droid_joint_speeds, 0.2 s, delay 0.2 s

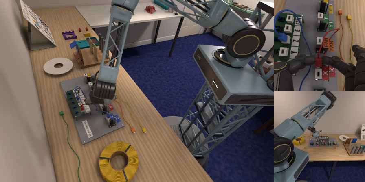R joints 15 66 37 107 -96 64 -121, 701 8 74, 19 -51 -84, -89 -44 7, 13, tips 0 -22 157, 30 97 175, 0 15 161, -30 98 175. Torso joints 665. Base. Camera 601 589 762, -14 -68 -72, -99 7 12

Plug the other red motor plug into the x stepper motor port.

[0.43, 0.01, 0.33, -0.03, 0.40, -0.36, -0.58, 1.00, 0.000, 0.000, 0.000, 0.000, 0.000, 0.000, 0.000, 0.000, 0.000, 0.000, 0.000, 0.000, -0.002, 0.000, 0.000, 0.00]
